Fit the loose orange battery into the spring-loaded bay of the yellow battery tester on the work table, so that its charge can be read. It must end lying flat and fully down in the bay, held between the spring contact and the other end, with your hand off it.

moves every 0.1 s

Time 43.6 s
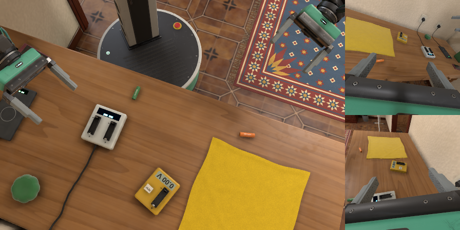C572 R432661307571543444453468417110e320618392 L577675346435532431424474560110e609699467

R500499501500500500491 L500499501
R506501501501500502500
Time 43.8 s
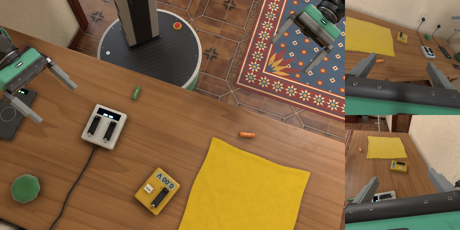C572 R432662307571543444453468417101e320618392 L577675346435532431424474560110e609699467

R515505501502500504484
R526509501503500506500
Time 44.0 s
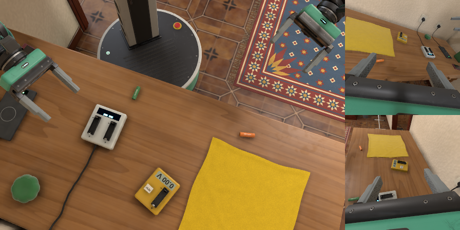C572 R436663307569546445455468417091e320621389 L577675346435532431424474560110e609699467

R534512500504500508491
R541514500504500510500
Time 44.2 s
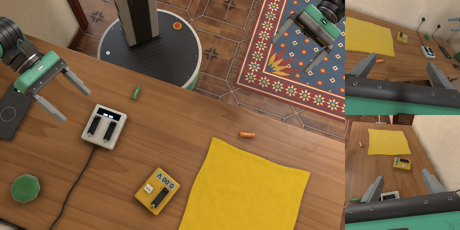C572 R444666307566552446457468416083e322628379 L577675346435532431424474560110e609699467

R546516501505500512490
R551517501505499512500
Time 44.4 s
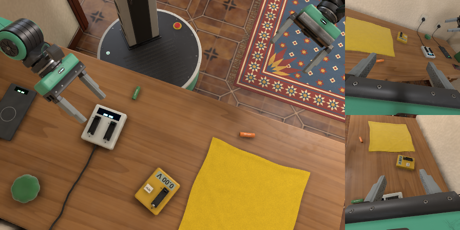C572 R454670307562560449460467414073e328638365 L577675346435532431424474560110e609699467

R552518501505499511491
R553518501505499510500e561543436
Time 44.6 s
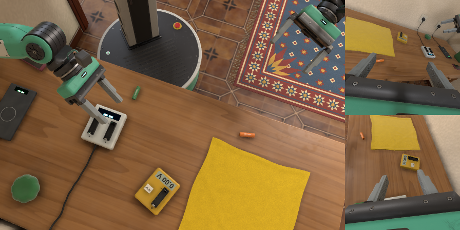C572 R465674307557566452464468413064e339649350 L577675346435532431424474560110e609699467

R553517501505499509491e564533444
R551517501504499508500
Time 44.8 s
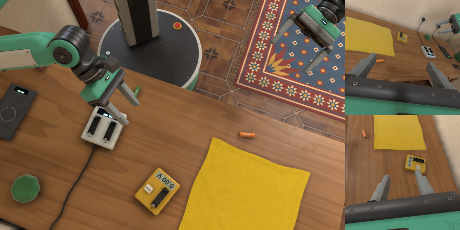C572 R476677306553571454466468411055e352656338 L577675346435532431424474560110e609699467

R552517502504498508490
R552517501504498506500
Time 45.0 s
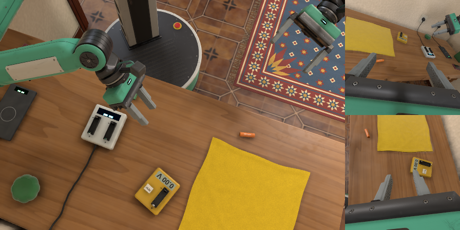C572 R484680306551574457469469410045e366662330 L577675346435532431424474560110e609699467

R552516501504497505491
R552516501503497504500
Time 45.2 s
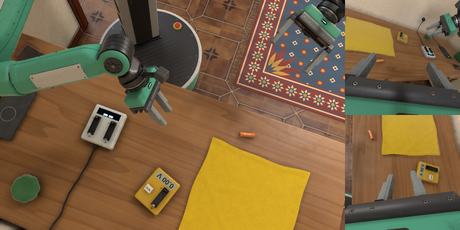C572 R498685306548578461472471408036e378665325 L577675346435532431424474560110e609699467

R553516501503497502496
R552517502504496501500
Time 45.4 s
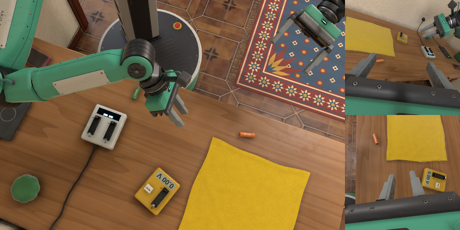C572 R509688307548580464475473407032e390668321 L577675346435532431424474560110e609699467

R553517501504496500500e549508492
R553518500504496499500
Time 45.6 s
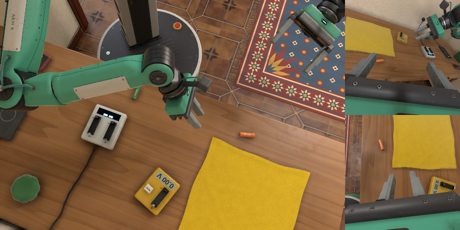C572 R517691307548581467477475406032e401670320 L577675346435532431424474560110e609699467

R551519500504496497500
R549522501505495497500
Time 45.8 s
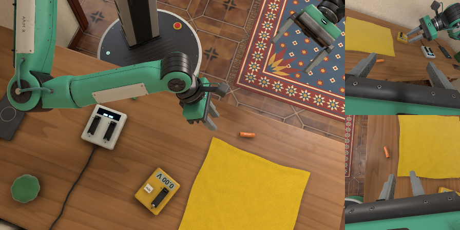C572 R531696307551582472480479404032e410672319 L577675346435532431424474560110e609699467

R547526500505495496500
R543530500505495496500
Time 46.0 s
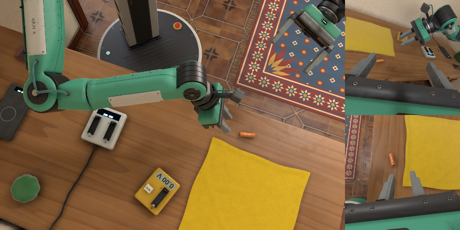C572 R541702307553581477484483403032e418674320 L577675346435532431424474560110e609699467

R538534500506495496500
R529533500506496497500
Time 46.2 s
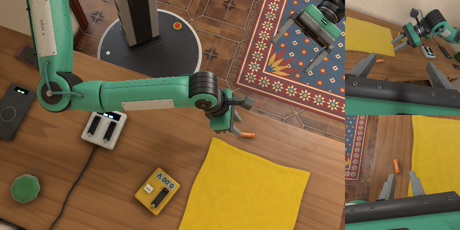C572 R549709307555581483487488402032e425678322 L578675346435532431424474560110e609699467

R521531499505497497500
R513526499503497498500
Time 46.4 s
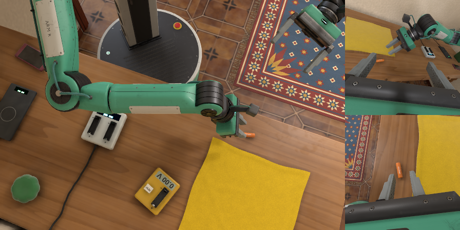C572 R554716307557581487489492401032e429681324 L578675346435532431424474560110e609699467

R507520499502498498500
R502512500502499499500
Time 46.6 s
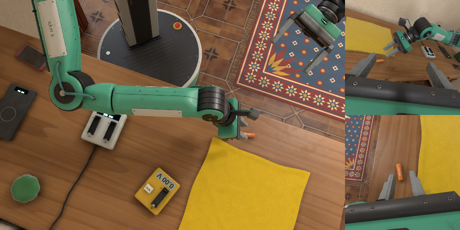C572 R555720306558581489490493401032e431682325 L578675346435532431424474560110e609699467

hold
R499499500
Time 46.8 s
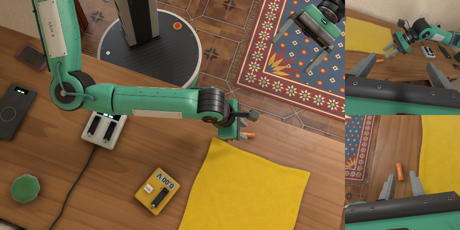C572 R555720307558581489490494401032e431683325 L577675346435532431424474560110e609699467

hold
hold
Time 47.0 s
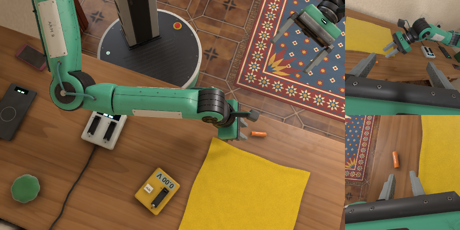C572 R555720306558581489490494401032e431683325 L577675346435532431424474560110e609699467

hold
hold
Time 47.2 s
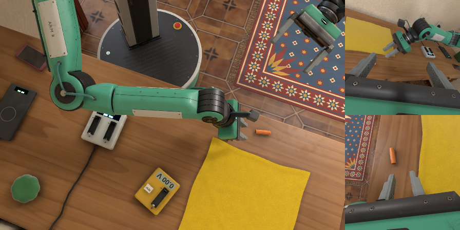C572 R555720306558581489490494401032e431683325 L578675346435532431424474560110e609699467

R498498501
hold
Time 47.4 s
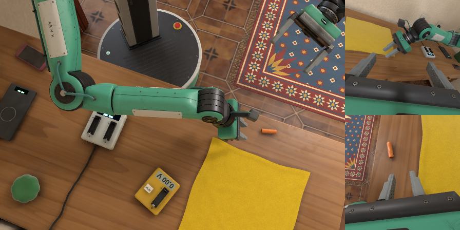C572 R555720307558581489490494401032e431683325 L578675346435532431424474560110e609699467

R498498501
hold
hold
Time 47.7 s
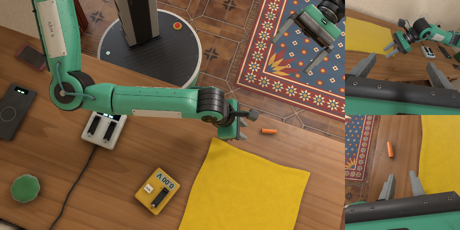C572 R555720307558581489490494401032e431683325 L577675346435532431424474560110e609699467

R506499502
R513499504500499499500
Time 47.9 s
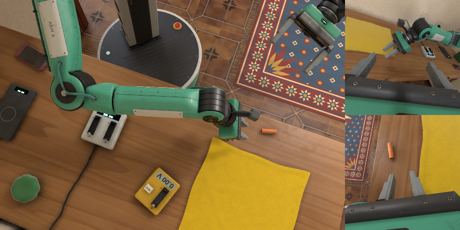C572 R557720307558581489490494401032e431683325 L577675346435532431424474560110e609699467

R521500507
R525502508500499499500
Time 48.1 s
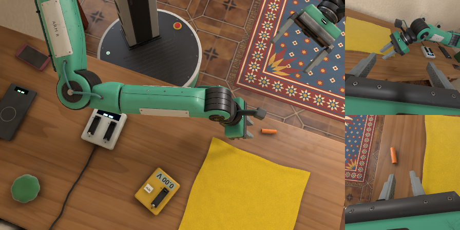C572 R560720308558581490491494401032e435683326 L577675346435532431424474560110e609699467

R532504510
R534507509500499498500
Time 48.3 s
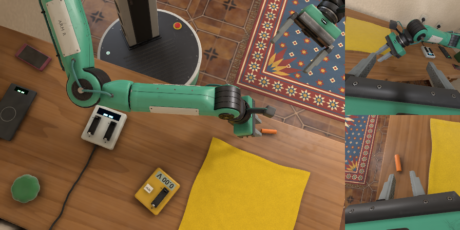C572 R569722310559580490492494401032e441683328 L577675346435532431424474560110e609699467

R530512507
R521516503
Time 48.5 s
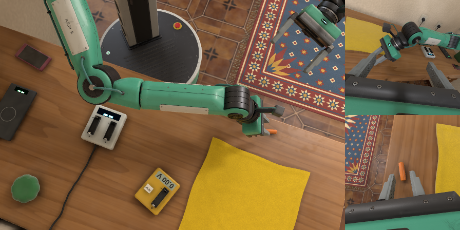C572 R575725311560580491492494400032e448683330 L578675346435532431424474560110e609699467

R513515501
R508513500
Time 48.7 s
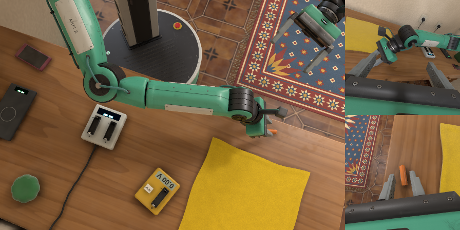C572 R577727311560580491492494400032e451684332 L578675346435532431424474560110e609699467

R505511500
R505510500
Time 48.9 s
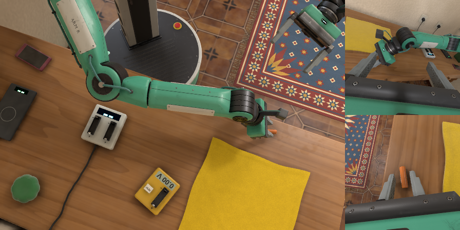C572 R578730311560580491492494400032e453685333 L577675346435532431424474560110e609699467

R503508499
R502505500
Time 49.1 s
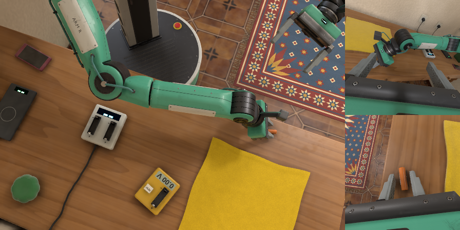C572 R579732311560580491492494400032e454685334 L578675346435532431424474560110e609699467

hold
hold
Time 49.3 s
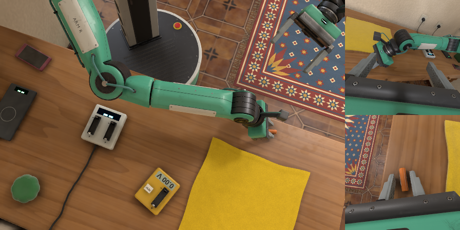C572 R580733311560579491492494400032e455685334 L578675346435532431424474560110e609699467

R499499500
hold
R499499501500499500476
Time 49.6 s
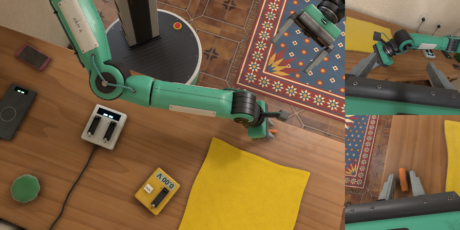C572 R580733311560579491492494400030e455685334 L577675346435532431424474560110e609699467

hold
hold
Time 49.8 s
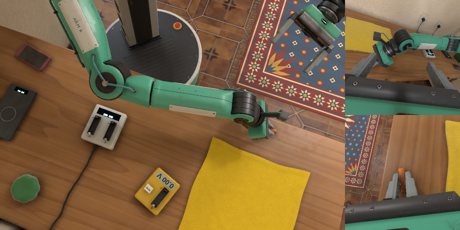C572 R580733311560580491493494400013e455685334 L577675346435532431424474560110e609699467

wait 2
R499498500
R498496500
R498491500500501500500
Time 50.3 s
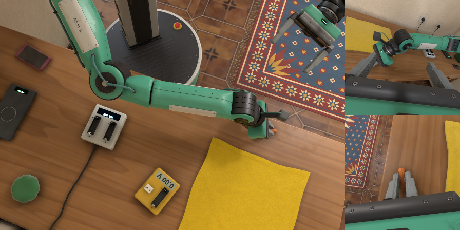C572 R580732311560580491493494400013e455685334 L578675346435532431424474560110e609699467

R496485499500503500500
R492476496501506500500
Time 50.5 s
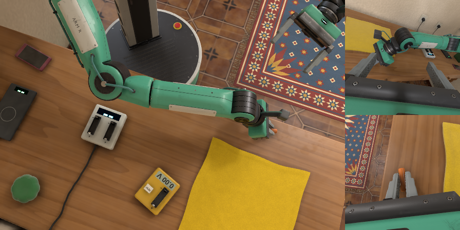C572 R580731311560580491492494400013e454684333 L577675346435532431424474560110e609699467

R485470491503511501500
R474468484505519501500
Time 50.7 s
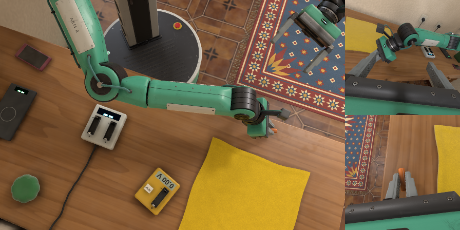C572 R577724309558580487484496401013e452682331 L578675346435532431424474560110e609699467

R465469478506526501500
R458473473507531500500
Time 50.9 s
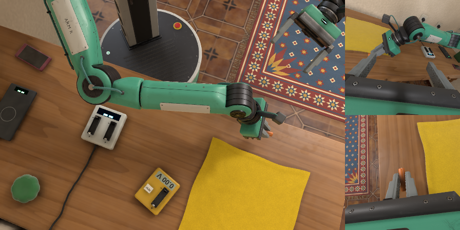C572 R570718305555581481467500406013e447681329 L577675346435532431424474560110e609699467

R455478472507533499500
R453484471508533497500
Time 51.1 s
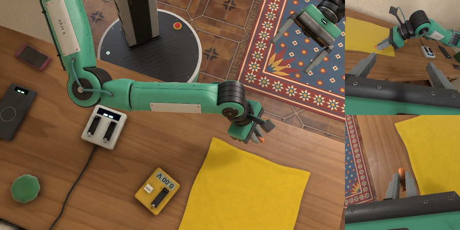C572 R561713299550582473446505416013e442681326 L577675346435532431424474560110e609699467

R451487470508534495500
R449490469509534494500
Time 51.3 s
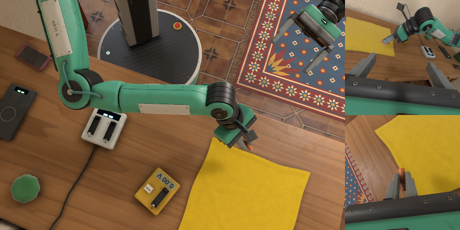C572 R554711294547582468432510427013e435682325 L578675346435532431424474560110e609699467

R448493470509533495500
R448497470509533496500
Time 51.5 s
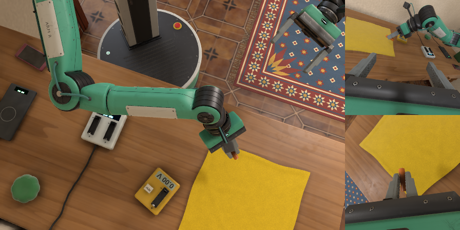C572 R543709287542583462417518447013e429683325 L577675346435532431424474560110e609699467

R449500471509533497500
R449503471508533499500
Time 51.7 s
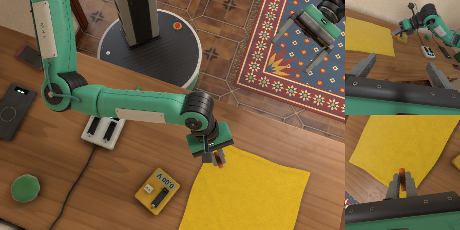C572 R530709280533585458406524475013e424684325 L577675346435532431424474560110e609699467

R448504471507533501500
R449506473506534503500
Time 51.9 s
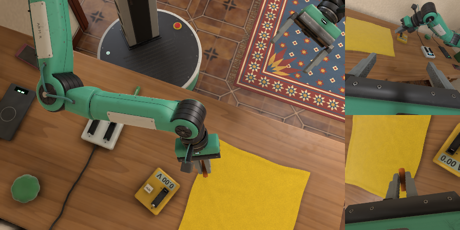C572 R520710273523587456403525499013e421685325 L577675346435532431424474560110e609699467

R450509475506533505500e497495497
R454509477504532508500e497482491
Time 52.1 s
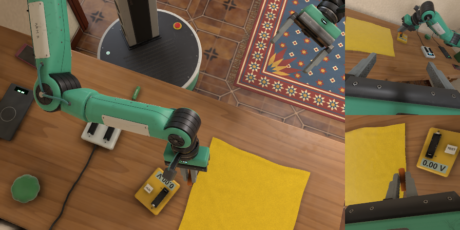C572 R510712268509589456405521523013e419684325 L577675346435532431424474560110e609699467

R457509479502530510500e498471486
R464506483500525510500e499469487
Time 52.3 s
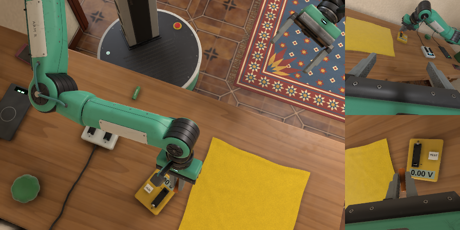C572 R503713264498590457409516539013e419678322 L577675346435532431424474560110e609699467

R470506487499520508500e503473489
R478504491499515507500e505478492
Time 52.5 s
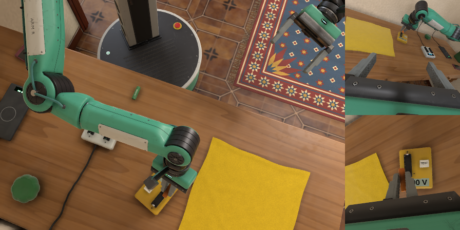C572 R495715260482589459418509557013e419673319 L577675346435532431424474560110e609698467

R484503494499511505500e506484494
R492500497499506503500e505491497
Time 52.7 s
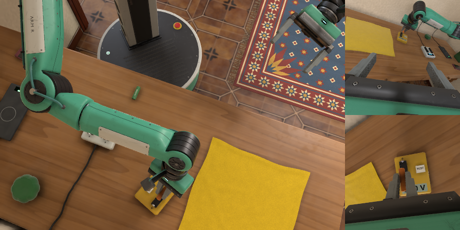C572 R491716259475588460423506563013e419669318 L577675346435532431424474560110e609699467

R496499499
hold
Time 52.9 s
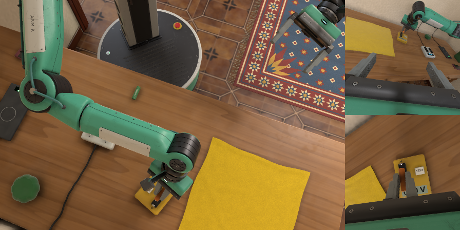C572 R490716258473588460424506565013e419668318 L577675346435532431424474560110e609699467

hold
R497506497504499496500
